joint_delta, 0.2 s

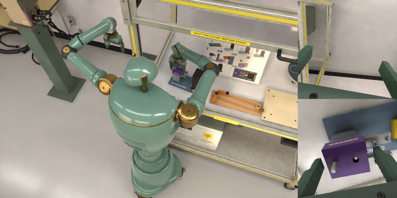R joints 97 7 -104 77 -112 94 43, 483 3 110, 0 0 -100, -3 -100 0, 81. L joints 154 76 -132 115 153 -125 80, 351 397 289, 0 0 -100, 0 100 0, 110. Torso joints 427. Base. Camera -584 -421 1539, 45 29 -84, 45 -89 -7

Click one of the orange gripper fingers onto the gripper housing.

R537507511512518530487500 L501501500501500499501500 B500500500
